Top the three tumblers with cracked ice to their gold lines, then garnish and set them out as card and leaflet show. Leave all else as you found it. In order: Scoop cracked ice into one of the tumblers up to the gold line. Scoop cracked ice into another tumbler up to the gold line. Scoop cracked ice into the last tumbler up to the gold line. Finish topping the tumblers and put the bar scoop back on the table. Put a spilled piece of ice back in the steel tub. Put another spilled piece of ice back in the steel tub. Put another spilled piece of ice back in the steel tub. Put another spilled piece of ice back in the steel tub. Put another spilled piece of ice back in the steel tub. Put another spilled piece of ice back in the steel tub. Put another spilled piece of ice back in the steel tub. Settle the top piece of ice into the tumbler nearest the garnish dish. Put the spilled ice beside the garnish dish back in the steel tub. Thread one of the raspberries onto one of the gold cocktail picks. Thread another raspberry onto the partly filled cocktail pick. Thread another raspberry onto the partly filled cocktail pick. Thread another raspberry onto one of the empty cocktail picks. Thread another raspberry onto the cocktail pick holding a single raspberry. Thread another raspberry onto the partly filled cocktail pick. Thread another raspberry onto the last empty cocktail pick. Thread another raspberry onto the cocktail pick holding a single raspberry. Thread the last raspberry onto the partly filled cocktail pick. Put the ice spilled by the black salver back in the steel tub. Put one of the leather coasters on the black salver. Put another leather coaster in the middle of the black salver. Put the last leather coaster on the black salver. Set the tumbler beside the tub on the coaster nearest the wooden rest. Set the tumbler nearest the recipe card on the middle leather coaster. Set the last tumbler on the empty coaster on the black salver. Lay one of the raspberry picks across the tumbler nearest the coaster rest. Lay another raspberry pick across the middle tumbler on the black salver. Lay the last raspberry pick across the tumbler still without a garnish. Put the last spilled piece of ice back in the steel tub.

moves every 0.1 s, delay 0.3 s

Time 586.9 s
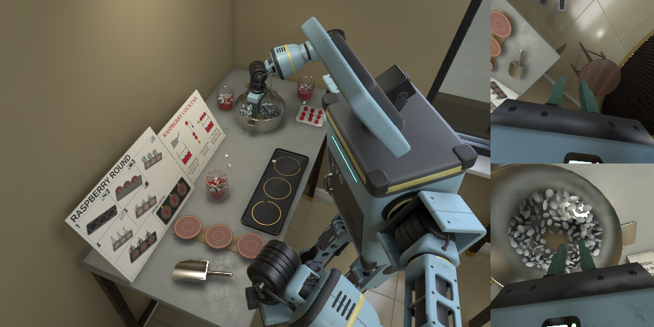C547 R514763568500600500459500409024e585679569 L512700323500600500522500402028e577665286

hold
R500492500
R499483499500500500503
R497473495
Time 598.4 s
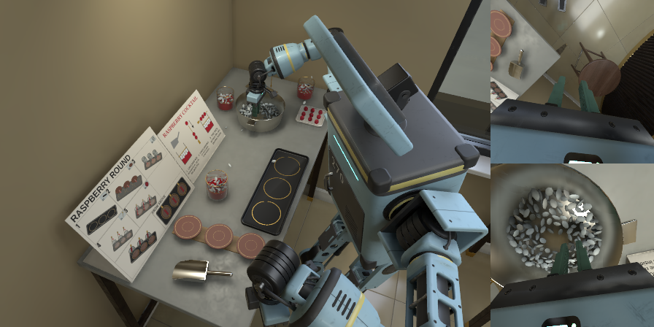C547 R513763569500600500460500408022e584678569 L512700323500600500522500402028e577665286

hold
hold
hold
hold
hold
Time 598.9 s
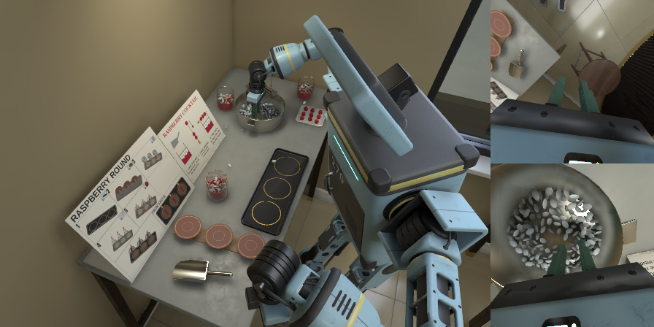C547 R513763569500600500460500408024e584678569 L512700323500600500522500402028e577665286

R500492500
R500483499
R498473495e507501499
R495468489500500500503
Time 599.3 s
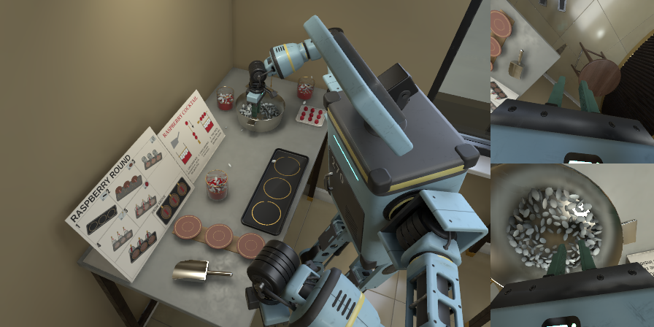C547 R513763569500600500460500408024e584678569 L512700323500600500522500402028e577665286

R489474477
R484484465501500499500
R480494457
R479500454500500499503
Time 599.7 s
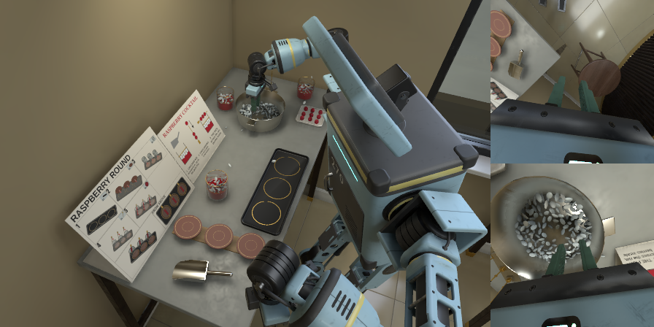C547 R512751565499600500459500409027e586678569 L512700323500600500522500402028e577665286

R479504452
R480506452500500500500
R480508452
R480510453
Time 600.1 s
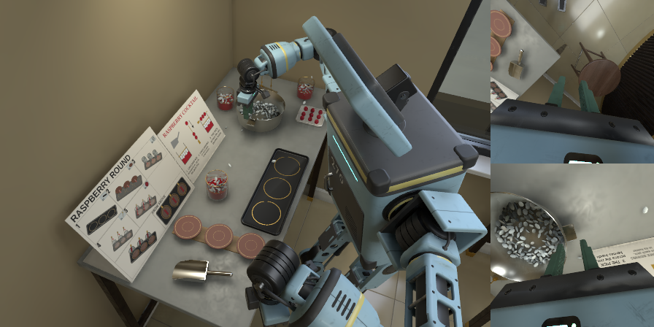C547 R503749546501600501459501409030e576678569 L512700323500600500522500402028e577665286

R481512453
R482513453
R483514455
R485513459e463508483
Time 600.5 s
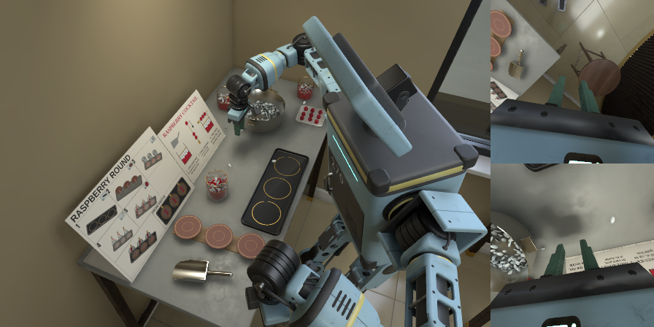C547 R494753524501600501459501409030e558682567 L512700323500600500522500402028e577665286

R489510469e472504486
R492506480
R497504491
hold
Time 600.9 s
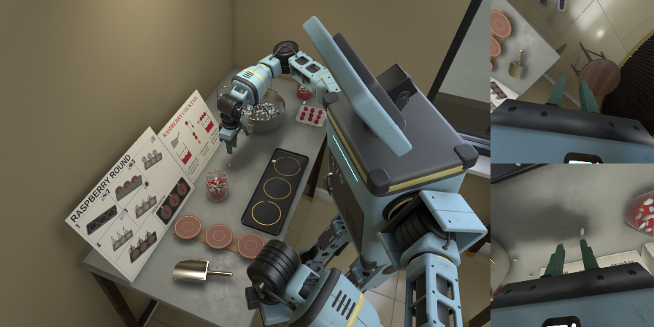C547 R487759505501600500459500409030e540686560 L512700323500600500522500402028e577665286

hold
hold
R500507499
R500514498
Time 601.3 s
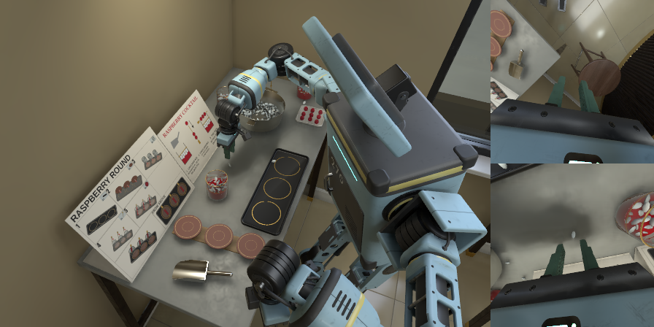C547 R486760502500600500459500409030e535687557 L512700323500600500522500402028e577665286

R500520498
R499522498
R499520499
R500516499
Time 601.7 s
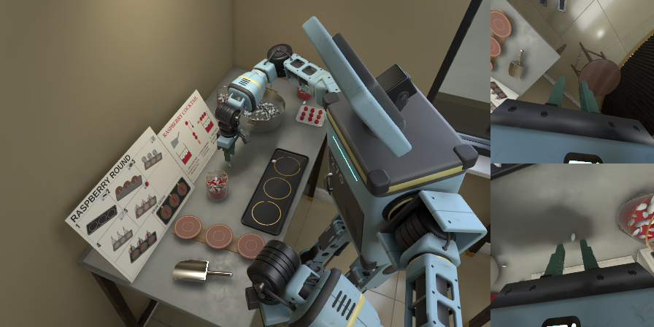C547 R486764501501600500459500409030e535688557 L512700323500600500522500402028e577665286

R501512500
R500509500
hold
hold
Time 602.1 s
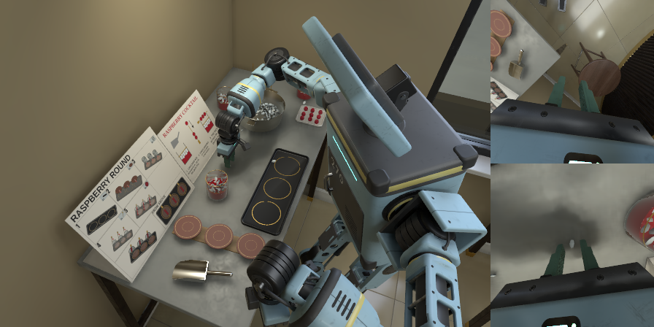C547 R486773500501600500459500409030e533691555 L512700323500600500522500402028e577665286

hold
R500501500
R500502500
R500504500
R500504500
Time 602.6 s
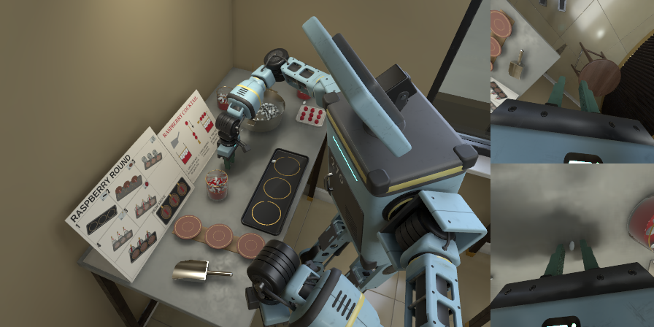C547 R486774501500600500459500409030e532692555 L512700323500600500522500402028e577665286

R500503500
R500503500
R500504500
R500504500
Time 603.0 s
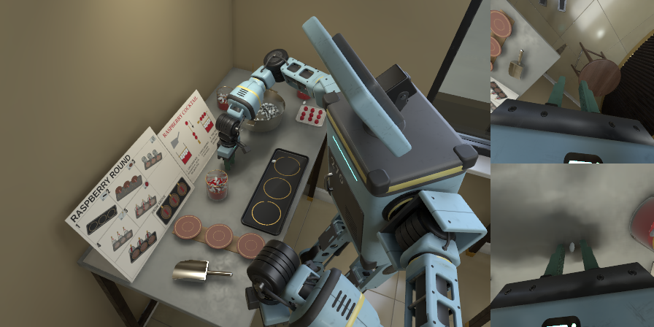C547 R486776501501600500459500409030e532692555 L512700323500600500522500402028e577665286

R500500500
R500500500500500500503
hold
hold
hold
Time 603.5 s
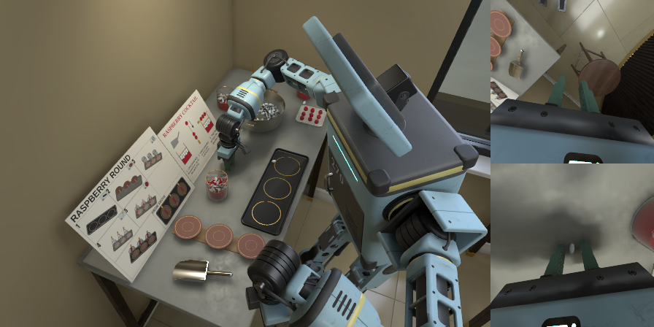C547 R486777501500600500459500409030e532693555 L512700323500600500522500402028e577665286

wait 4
R500500500500500500497
hold
R500500500500500500497
hold
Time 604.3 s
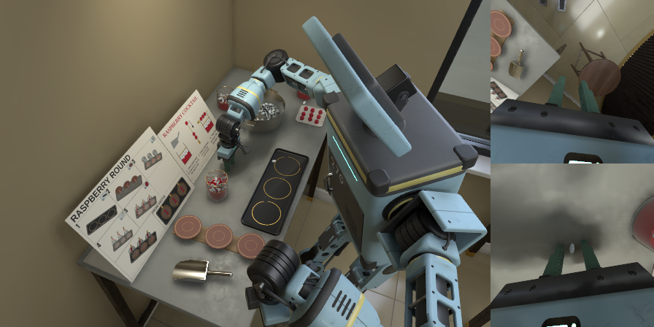C547 R486777501500600500459500409033e532693555 L512700323500600500522500402028e577665286

R500500500500500500497
hold
R500500500500500500497
hold
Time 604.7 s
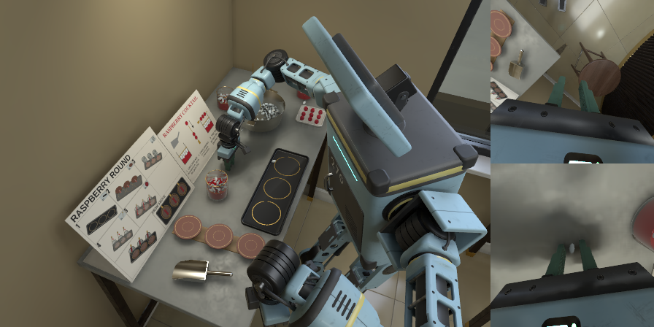C547 R486777501500600500459500409024e532693555 L512700323500600500522500402028e577665286

R500500500500500500497
hold
R500500500500500500497
hold
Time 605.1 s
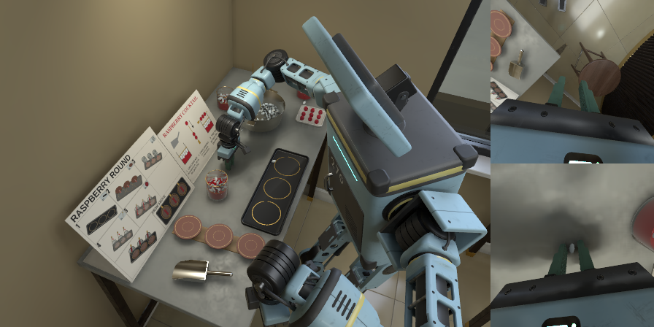C547 R486777501500600500459500409018e532693555 L512700323500600500522500402028e577665286

R500500500500500500497
hold
R500500500500500500497
hold
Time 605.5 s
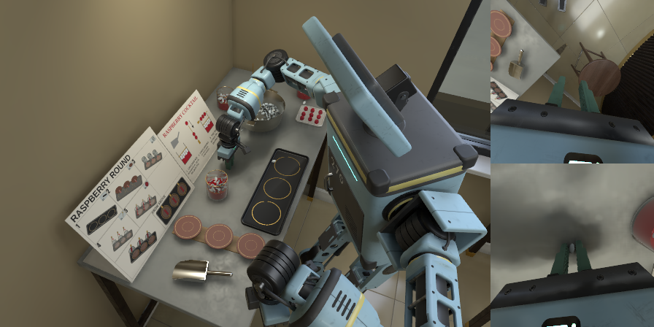C547 R486777501500600500459500409013e532693555 L512700323500600500522500402028e577665286

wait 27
R500500500500500500497
hold
hold
hold
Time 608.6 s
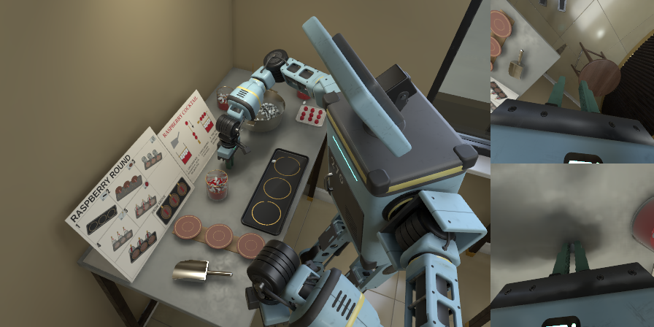C547 R486777501500600500459500409011e532693555 L512700323500600500522500402028e577665286

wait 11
R500495500
R500489501
R502481503
R505475508
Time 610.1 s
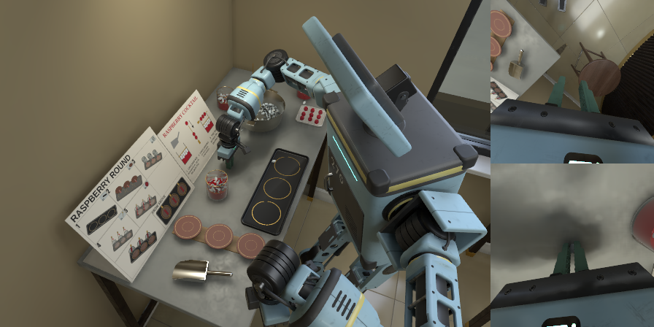C547 R486777501500600500459500409009e532693555 L512700323500600500522500402028e577665286

R510473520
R514474531500500501500
R516476539499500501500
R517477542
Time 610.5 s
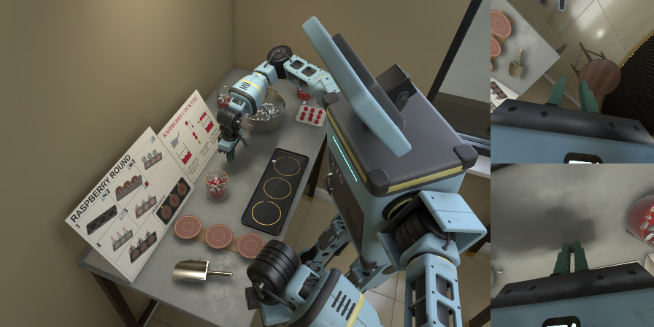C547 R487767503500600500459500409009e535690557 L512700323500600500522500402028e577665286

R517478544
R516480546
R517484547500500500500
R517488548e539493505
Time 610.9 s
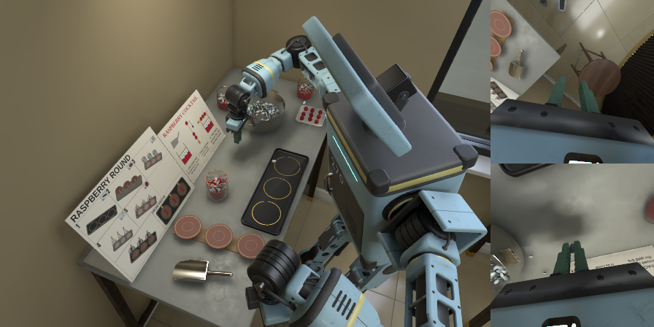C547 R494758519499600499459499409009e552684565 L512700323500600500522500402028e577665286

R518492549e537495503
R520496548e534495501
R522500547e530494499
R522505545e526495498
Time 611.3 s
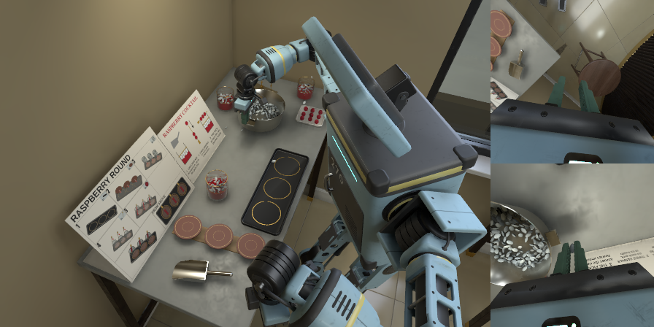C547 R502750542499600499459499409009e571679569 L512700323500600500522500402028e577665286

R519512536e518497498
R514518526501500500500e510499499
R508524515501500499500e500501500
R503526505e494502501
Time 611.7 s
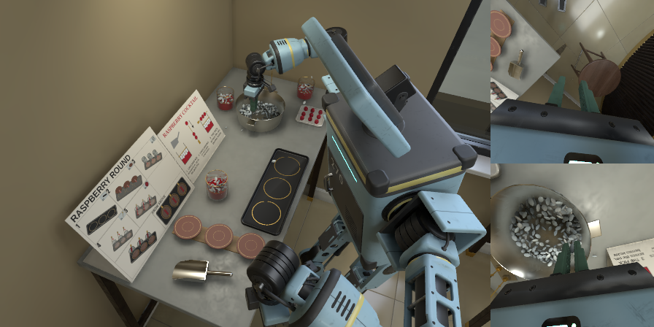C547 R511750563499600500459499409009e585677569 L512700323500600500522500402028e577665286

R500521500
R500513500
R501507500
hold
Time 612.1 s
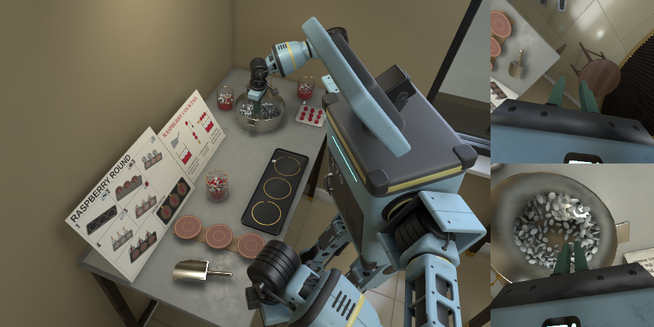C547 R514760568500600500460500408009e586677569 L512700323500600500522500402028e577665286

R500500500
hold
hold
hold
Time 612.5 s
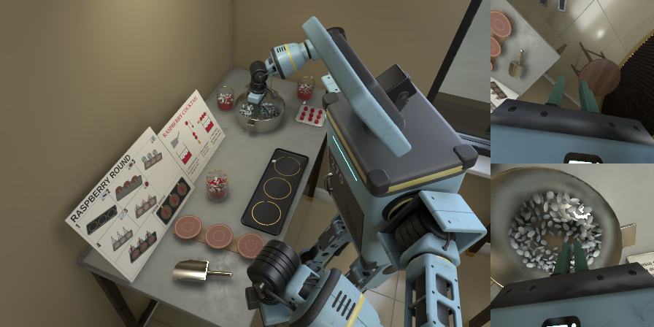C547 R515763568500600500460500408009e585677569 L512700323500600500522500402028e577665286

R500500500500500500515
hold
hold
hold
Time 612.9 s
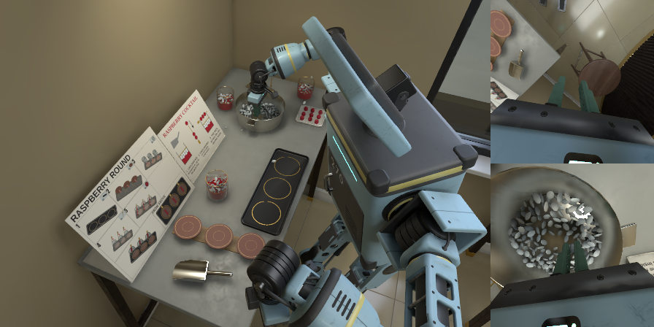C547 R515763568500600500460500408009e585677569 L512700323500600500522500402028e577665286

hold
hold
hold
hold
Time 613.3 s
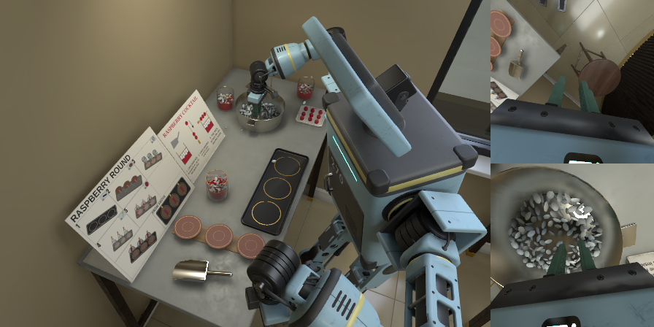C547 R515763568500600500460500408024e585677569 L512700323500600500522500402028e577665286

hold
hold
R500492500
R500483500
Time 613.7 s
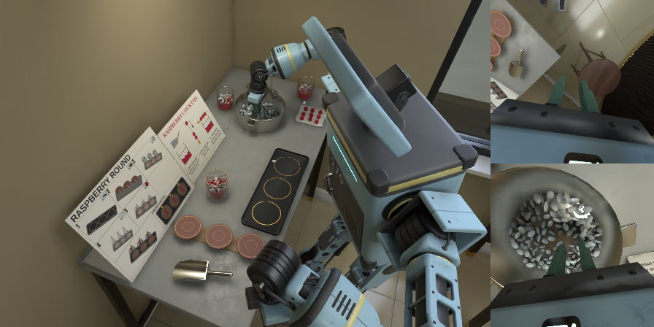C547 R514763568500600500460500408024e585677569 L512700323500600500522500402028e577665286

R499474499500502500500
R499470498500505500500
R499477497500509501500e507500499
R498487496500514501500e504502500
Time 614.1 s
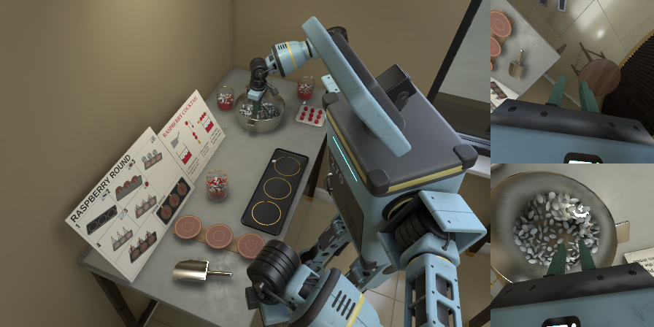C547 R514758568500600500459500409024e586677569 L512700323500600500522500402028e577665286

R497495495500517501500e500502500
R497499494500518501500
R497501494500519500500
R497499495500519501500
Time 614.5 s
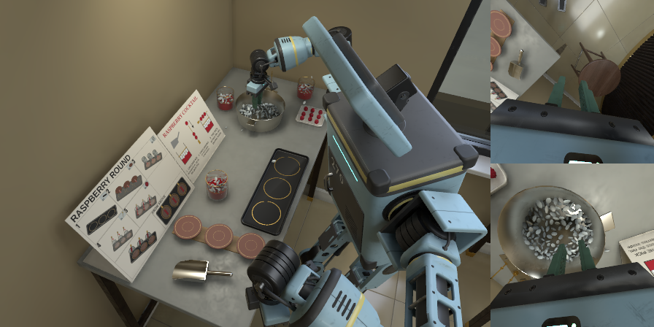C547 R514749567498600501444500417024e589676569 L512699323500600500522500402028e577665286

R498500495500518501500
R498500496500518501500
R497499497500519501500
R497499498501519501500e499503500
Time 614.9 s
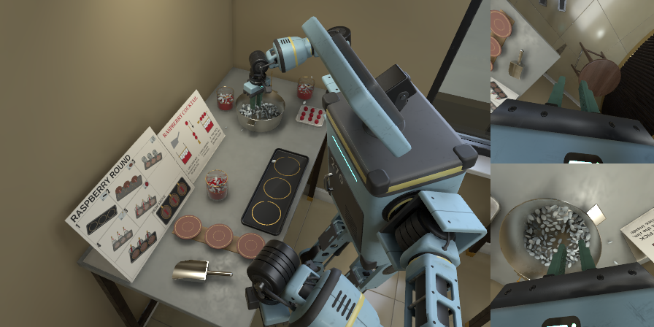C547 R512749564497600501423499436024e588676569 L512700323500600500522500402028e577665286

R497499499501518501500
R498499498500518501500
R498498498500519500500
R498499499501519500500
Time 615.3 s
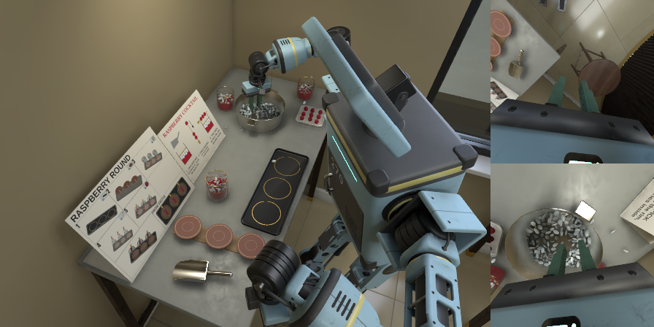C547 R511749563496600503408497461024e588676569 L512700323500600500522500402028e577665286

R498499500501518501500
R498499500501518501500e499503501
R498498500501519500500
R498498501501519500500
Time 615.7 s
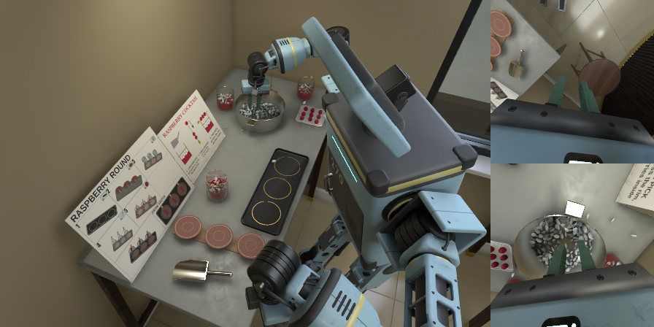C547 R510748562496600505401497485024e587676569 L512700323500600500522500402028e577665286

R499500501501518500500
R499498501501518501500
R499498501501518500500
R500498502501519500500
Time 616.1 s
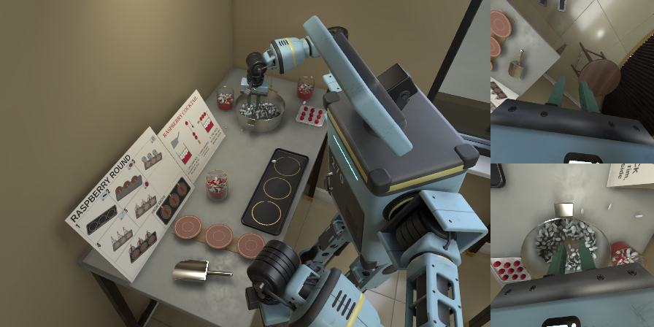C547 R510748562497600507401496514024e586676569 L512700323500600500522500402028e577665286

R500498502501519500500e497503500
R500498501502518500500
R500498501502518500500
R500498502501518500500
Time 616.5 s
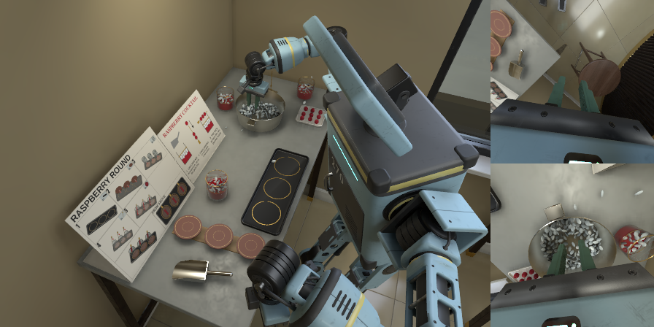C547 R509747563498600510411494545024e584676569 L512700323500600500522500402028e577665286

R500498502501519499500
R500498501501519499500
R500498501501518500500
R501498501501518500500e497504500
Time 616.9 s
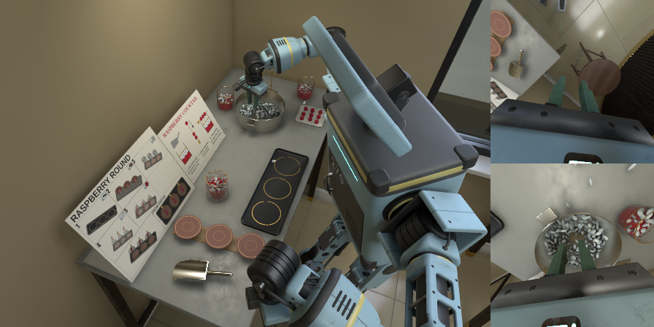C547 R509746564501599512427493568024e583677569 L512700323500600500522500402028e577665286

R501497501501518499500
R500497501501518499500
R500498501501519499500
R501498501502519499500
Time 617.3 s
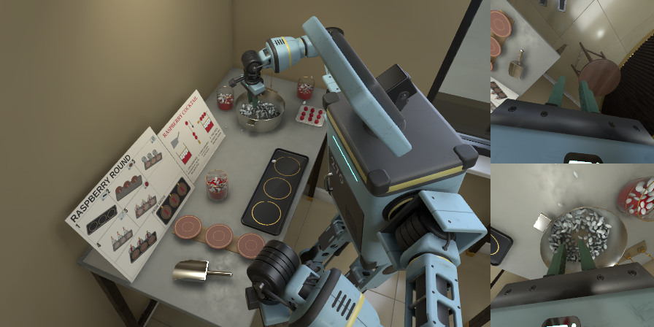C547 R509745564505599512449492586024e581677569 L512700323500600500522500402028e577665286

R501498500502518499500
R501498500501518499500
R500497500500518499500
R500497499501518499500
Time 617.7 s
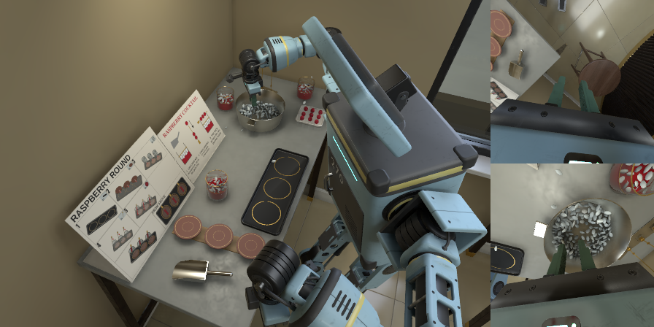C547 R510744565510599512476490597024e579677569 L512700323500600500522500402028e577665286

R500498499501519499500
R500498499501519499500e496504500
R499498498500518498500
R499499498500518498500
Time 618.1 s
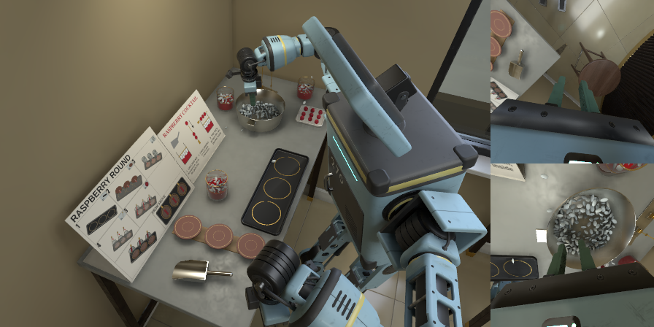C547 R510743564514599510504489599024e578677569 L512700323500600500522500402028e577665286

R499499498501519499500
R499498498501519499500
R498498497500518499500
R497499497500518498500
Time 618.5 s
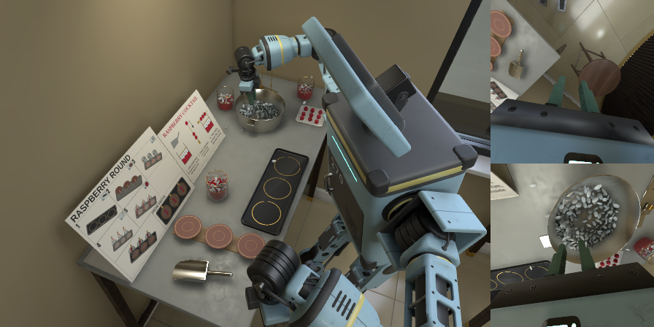C547 R509742564518598506532489594024e575678569 L512700323500600500522500402028e577665286

R496499497500518498500
R496499497500518499500
R496499497500519499500
R496500496500519499500
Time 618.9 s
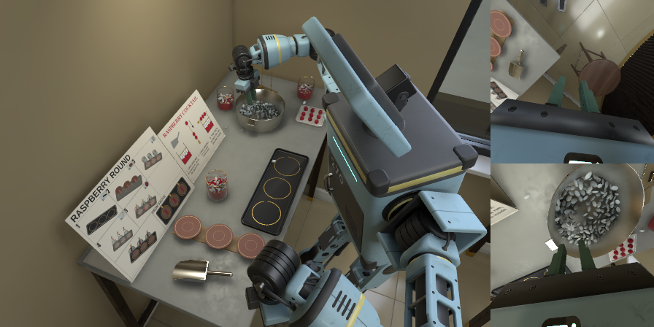C547 R508742562521598501557487581024e573678569 L512700323500600500522500402028e577665286

R495500496500518498500
R494500496500518498500
R493501497500518499500
R493501497499519499500
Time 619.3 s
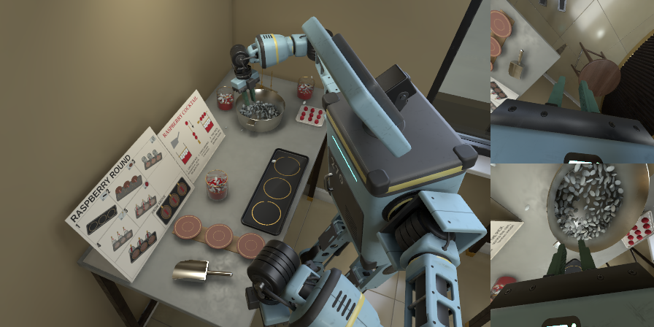C547 R507741561521598495576487564024e571678569 L512700323500600500522500402028e577665286

R493501496499519499500e496505500
R492502496500518499500
R491502497500518499500
R491504498499518499500
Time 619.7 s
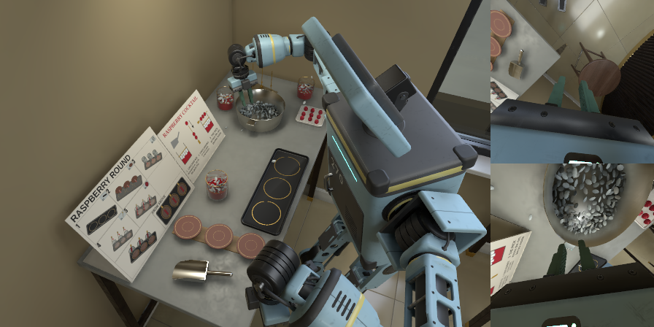C547 R504742560521597488590485540024e569679569 L512700323500600500522500402028e577665286

R490503498499518499500
R490504498499519499500
R490504498499519499500
R490505499499518499500
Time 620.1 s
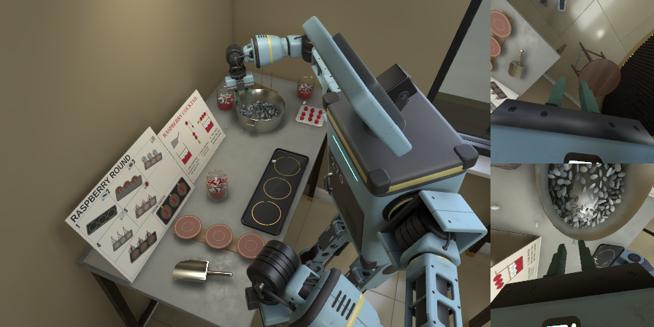C547 R500743558518597481598484510024e566680569 L512700323500600500522500402028e577665286

R489506500499518500500
R488507500499519500500
R488507500499519499500
R488508501499518499500
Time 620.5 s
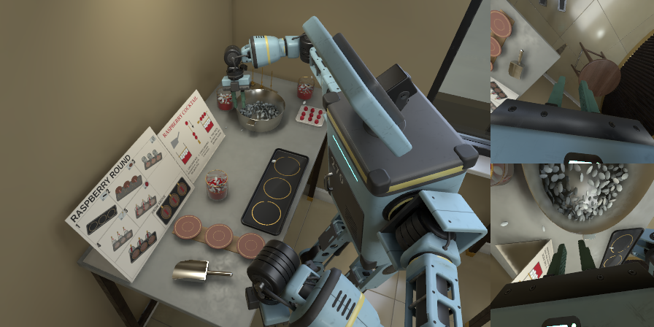C547 R496745557513596476597483485024e564680568 L512700323500600500522500402028e577665286

R489509502499518500500
R489510503499519500500
R489511504499519500500
R489511504499518500500
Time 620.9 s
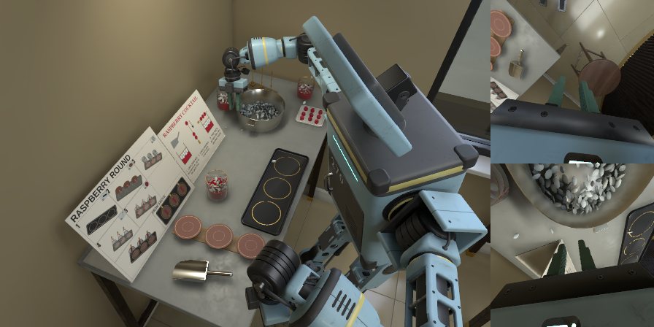C547 R490748558507596472589481458024e562681568 L512700323500600500522500402028e577665286

R490512505499518500500
R491514506499519500500
R492515507499518500500
R492513506499516501500
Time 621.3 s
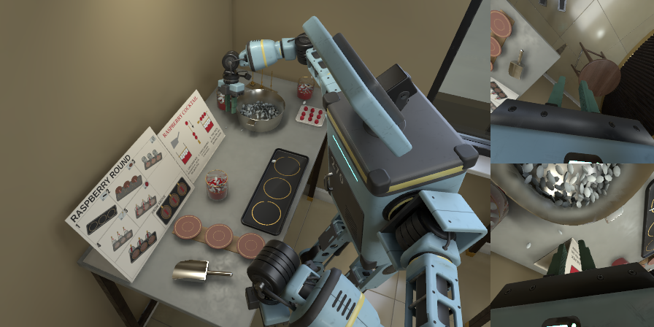C547 R485754559497595469571480433024e561681568 L512700323500600500522500402028e577665286

R494510505500513501500
R497507503500508500500
hold
R499500500500501500500
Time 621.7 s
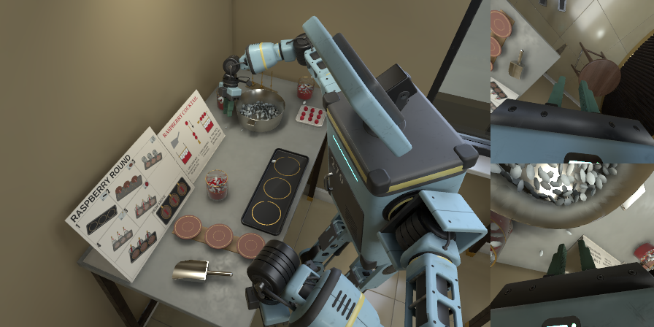C547 R482760562488595470551480417024e560682567 L512700323500600500522500402028e577665286

hold
R500500500
R500501500
R499506499
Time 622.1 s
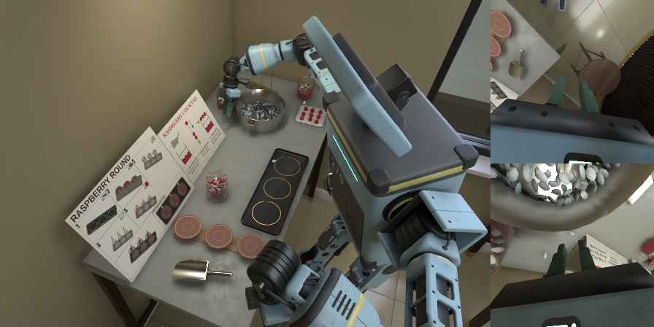C547 R481761563487595470547480414024e559682567 L512700323500600500522500402028e577665286

R498511497
R498515495
R497517494
R497516495
R498514496
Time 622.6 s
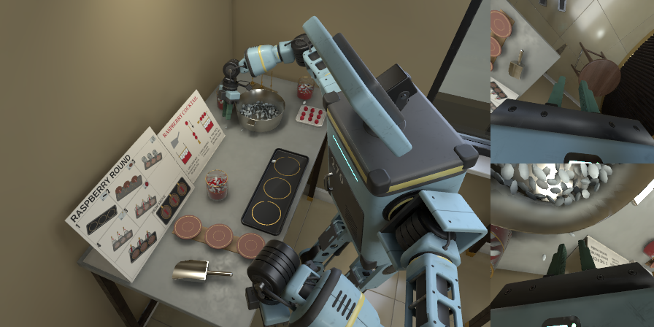C547 R480764562487595470547480414024e558683567 L512700323500600500522500402028e577665286

R499510497
R499506497
R500503498
hold
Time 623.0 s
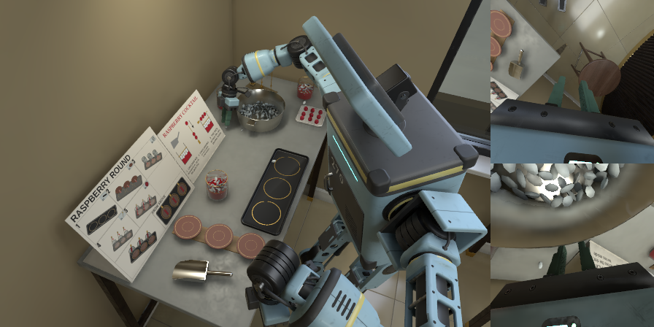C547 R479771560487595470547479414024e555684566 L512700323500600500522500402028e577665286

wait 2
R500502500
R499504500
R499504499
R499504499
